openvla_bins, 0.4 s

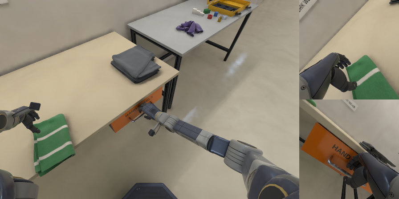R -39 89 852, -34 25 90, -60 -80 -1, 29, tips 15 25 124, 21 69 126, 4 69 126, -13 69 121, -28 71 109. L -489 106 594, 0 62 79, 55 66 -51, 59, tips 15 -10 124, 21 -83 126, 4 -83 125, -13 -84 122, -28 -86 109. Base. Head 0 52. Camera 1437, 0 -61 -79

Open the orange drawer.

124 133 141 128 128 128 75 128 128 128 128 128 128 128 128 128 128 128 128 128 128 128 128 128 128 128 128 128 155 128 128 128 128 128 128 128 128 128 128 128 128 128 128 128 128 128 128 128 128
